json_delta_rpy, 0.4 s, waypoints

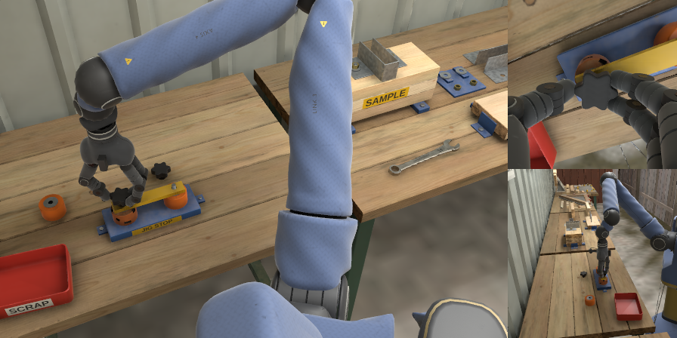R 530 -483 103, 0 0 -100, -98 -18 0, 35, tips 0 -30 176, 15 27 177, -15 27 178. Base. Camera 63 290 1035, 14 -69 -71, -98 -20 0

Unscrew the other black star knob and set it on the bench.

{"arm": {"position": {"x": -0.7, "y": 1.5, "z": 0.6}, "rotation": {"roll": 0.1, "pitch": 0.1, "yaw": 24.9}, "grip": 0.13, "thumb": {"thumb_x": 0.0, "thumb_y": 18.0, "thumb_z": -6.4}, "index": {"index_x": 0.0, "index_y": -15.0, "index_z": -4.4}, "middle": {"middle_x": 0.0, "middle_y": -15.2, "middle_z": -4.5}}, "base": {"forward": 0.0, "left": -0.1, "turn_left": 0.0}}
